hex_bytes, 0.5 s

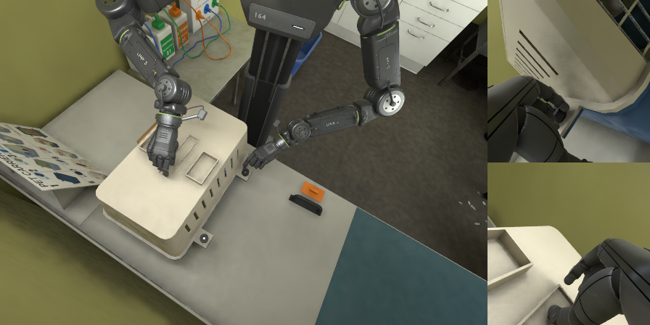R -128 605 276, -5 95 -30, -16 -31 -94, 17, tips 13 19 104, 12 61 105, 6 37 62, -8 34 55, -18 33 50. L 130 766 380, -30 93 -24, 80 37 48, 44, tips 12 -1 104, 13 -78 105, 5 -37 62, -8 -33 56, -18 -32 50. Base. Camera 903, 11 89 45, 99 -12 0

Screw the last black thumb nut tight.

8088017FF80080080091C80080080080080080080080080080080080080080080066371587D8008008007558008008007F57F1802800800800800800800800800800800800800
